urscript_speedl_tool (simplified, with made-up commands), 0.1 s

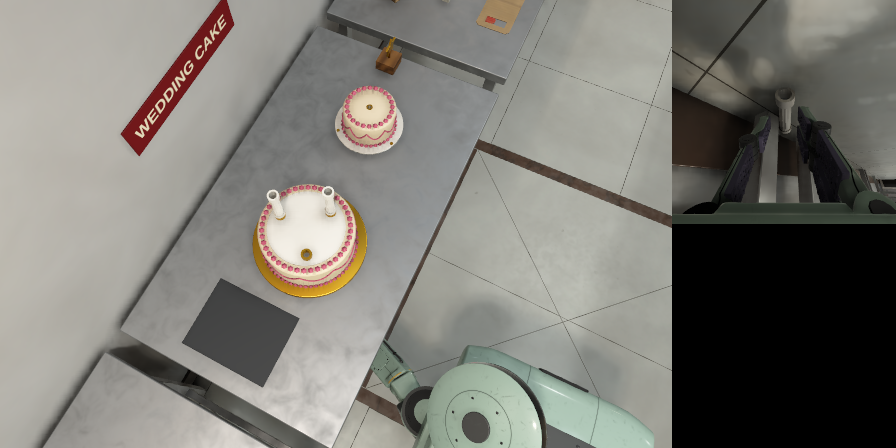R -468 2031 241, -55 80 -25, 41 0 -91, 34. Base. Camera 2097, -4 93 36, 100 4 0

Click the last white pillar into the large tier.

speedl(in_tool([-0.008, 0.002, 0.036, 0.00, 0.00, 0.00]), a=5)
rq_move(182)
set_base([0.000, 0.000, 0.00])
